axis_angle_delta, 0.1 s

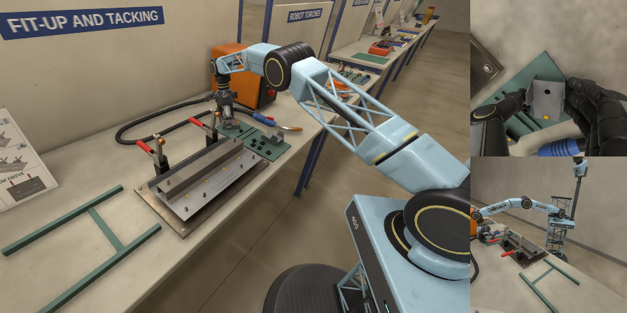R 580 -708 838, -16 11 -98, 24 -96 -14, 72, tips 0 -51 176, 30 44 178, 0 45 178, -30 44 178. Base. Camera 472 284 1433, 4 -77 -64, -99 -10 5

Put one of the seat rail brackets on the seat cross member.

position: 0.0 0.1 -0.2; rotation: 0.14 0.03 0.99 0.2; gripper: 5.2; thumb: 0.0 1.0 0.0; index: 0.0 -1.2 0.0; middle: 0.0 -1.2 0.0; ring: 0.0 -1.2 0.0
base: 0.0 0.0 0.0
